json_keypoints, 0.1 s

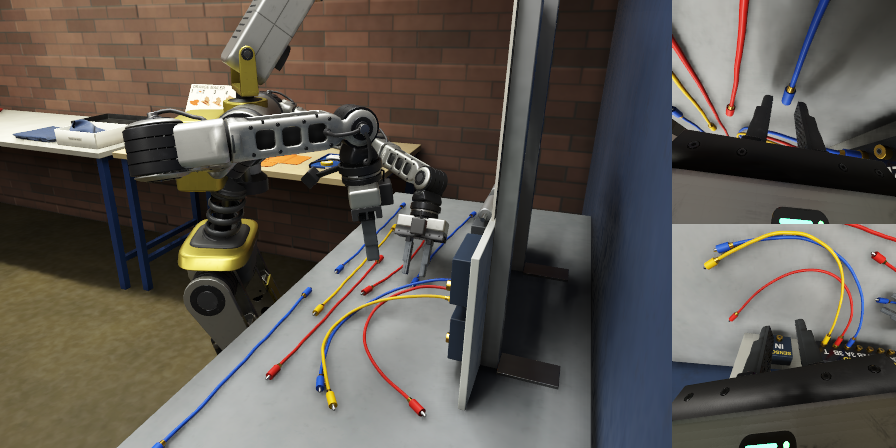R 312 -430 207, 14 0 -99, 0 100 0, 28. L 424 -171 34, -20 -46 -87, 92 -40 0, 29. Base. Camera 264 -1227 569, -1 93 -37, 100 1 -1
{"right": {"points": [295.3, -430.0, 326.0, 312.4, -454.4, 207.2, 312.4, -405.9, 207.2]}, "left": {"points": [448.4, -115.9, 137.7, 446.3, -180.5, 33.7, 401.9, -161.0, 33.8]}, "base": [0.0, 0.0, 0.000]}

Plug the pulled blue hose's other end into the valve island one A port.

{"left": {"points": [451.0, -117.0, 124.5, 449.6, -181.7, 20.5, 405.0, -162.6, 20.6]}, "base": [-0.1, 0.0, 0.000]}
